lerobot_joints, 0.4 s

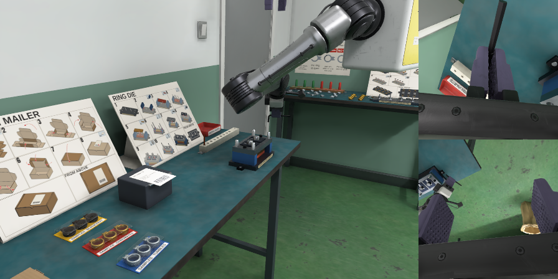R joints 123 24 -108 69 119 -98 42, 598 -170 1393, 0 0 -100, 0 -100 0, 94. L joints 42 40 -76 124 40 -69 -67, 387 69 947, 25 -39 -89, -50 73 -46, 6. Torso joints 462. Base. Camera -418 1217 1271, 69 -65 -31, -68 -73 0
{"right_j1.pos": 123.3, "right_j2.pos": 24.4, "right_j3.pos": -108.0, "right_j4.pos": 68.9, "right_j5.pos": 119.0, "right_j6.pos": -98.1, "right_j7.pos": 41.7, "right_grip.pos": 100, "left_j1.pos": 41.9, "left_j2.pos": 39.6, "left_j3.pos": -75.6, "left_j4.pos": 123.8, "left_j5.pos": 40.2, "left_j6.pos": -68.7, "left_j7.pos": -66.5, "left_grip.pos": 6, "t1.pos": 461.7, "forward.pos": 0.0, "left.pos": 0.0, "turn_left.pos": 0.0}

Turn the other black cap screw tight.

{"right_j1.pos": 123.3, "right_j2.pos": 24.5, "right_j3.pos": -107.9, "right_j4.pos": 69.0, "right_j5.pos": 119.0, "right_j6.pos": -98.1, "right_j7.pos": 41.8, "right_grip.pos": 100, "left_j1.pos": 52.9, "left_j2.pos": 22.4, "left_j3.pos": -85.3, "left_j4.pos": 102.9, "left_j5.pos": 56.1, "left_j6.pos": -77.6, "left_j7.pos": -91.1, "left_grip.pos": 0, "t1.pos": 461.7, "forward.pos": 0.0, "left.pos": 0.1, "turn_left.pos": 0.0}
